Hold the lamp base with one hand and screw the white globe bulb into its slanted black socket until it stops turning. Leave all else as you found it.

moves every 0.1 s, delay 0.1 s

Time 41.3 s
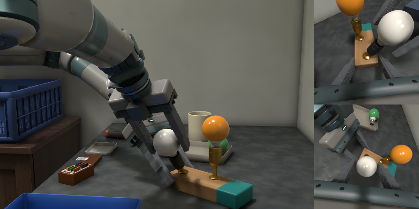C510 R506565450538582543590477463071e455492342 L513586460555568451434500425072e417511546

R499499499498496498500
R499499499501502501500
R499499499506513506500
R499499499511524513500
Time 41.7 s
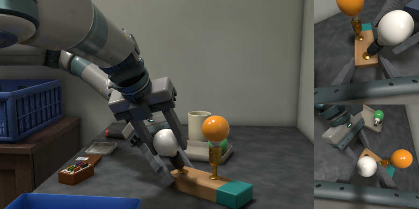C510 R506565450538582543591474468059e455491342 L513586460555568451434500425072e417511546

R499499499517538520495e501510499
R499499499522547524500
R500499499525552527500
R500499499525554528500
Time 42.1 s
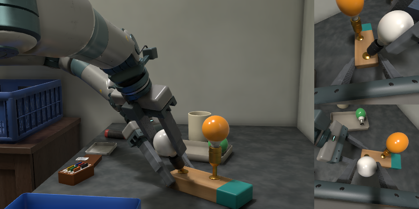C510 R506565450538582543569506428059e455494341 L513586460555568451434500425072e417511546

R500499499525555528500e502518501
R500499499525555528500
R500499499525555528500
R500499499525554528500e501520501
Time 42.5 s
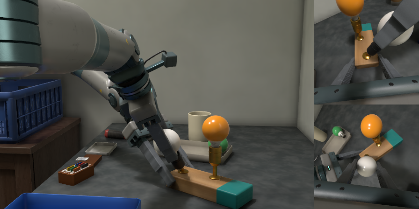C510 R506565450538582543503545411059e456500340 L514586460555568451434499425072e417510546

R500499499525554528500
R500499499526555528500e500518500
R499499499526555529500
R499499499526555529500
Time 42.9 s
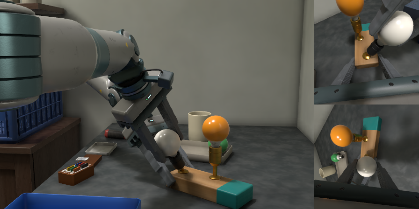C510 R506565450539582543435557450059e456507340 L514586460555568451434500425072e417510546

R500499499525554528500
R500499499525554528500
R499499499525554528500
R499499499526555528500e498523505
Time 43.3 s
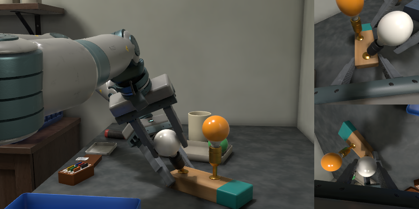C510 R506565450538582542408533520059e456515340 L514586460555568451434500425072e417511546

R499499499526555528500
R499499499526555528500
R499499499526554528500
R499499499526554529500e496525509
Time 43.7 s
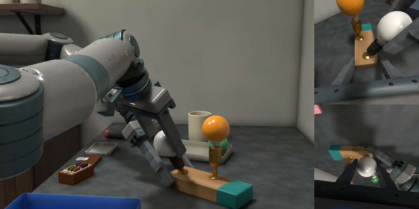C510 R506565450539582542439488578059e455523342 L514586460555568451434500425072e417511546

R499499500526554529500
R499499500526554529500
R499499500526554528500
R500499500526554528500e493525513
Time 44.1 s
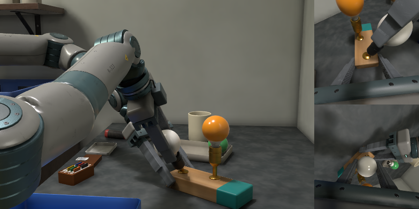C510 R506565450538582542509451587059e453532344 L513586460555568451434500425072e417511546

R500499500526555528500
R500499500526555528500
R500499500526555528500
R500498500525553527500
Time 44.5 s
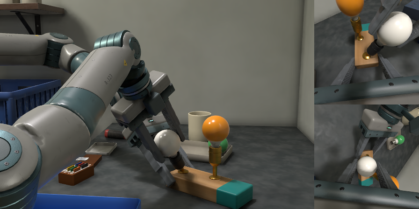C510 R506565451538582542573445541059e450541349 L514586460555568451434500425072e417511546

R500498499522547524500e489522517
R499499499518538520500
R499499499512525512500
R500499499506513506500
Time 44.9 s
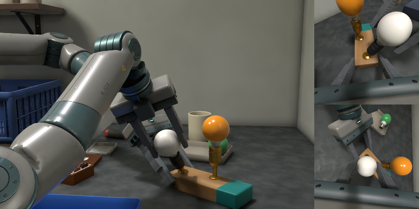C510 R506565450537582543593466484060e447550355 L514586460554568451433499425072e417511546

hold
hold
hold
R499499499500500500500
hold
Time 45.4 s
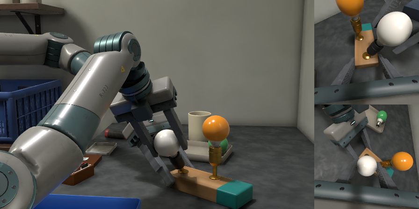C510 R506565450538582542592470477059e446551356 L514586460554568451433500425072e417511546

hold
hold
R499499500500500500511
hold
